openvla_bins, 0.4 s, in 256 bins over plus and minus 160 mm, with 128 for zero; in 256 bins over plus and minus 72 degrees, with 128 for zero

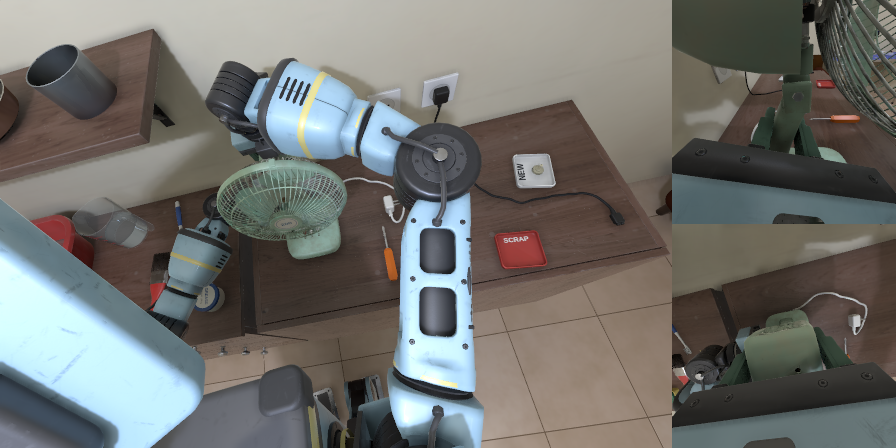R -119 -150 657, 15 20 97, 97 -22 -10, 75. L -75 -72 750, 98 -19 3, 19 97 -14, 26. Base. Camera 786, -18 -38 -91

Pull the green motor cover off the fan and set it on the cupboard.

128 126 127 128 128 128 157 128 130 128 129 127 128 42 128 128 128
